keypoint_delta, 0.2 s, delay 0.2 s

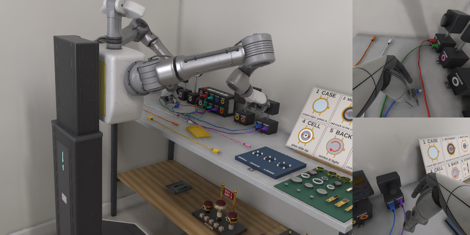R 400 509 1692, 6 81 58, 99 0 -10, 22, tips 15 24 122, 17 77 124, 7 47 80, -11 44 71. L 32 628 2125, 50 79 35, 77 -22 -60, 7, tips 17 -34 123, 18 -67 124, 7 -47 80, -11 -44 71. Base. Camera 655, 2 32 95, 100 -6 0

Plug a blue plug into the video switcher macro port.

R500500500505500499496500500t500500500m500500500r500500500 L501509498496501503503499498t500500500i499500500m500500500r500500500 B500500500
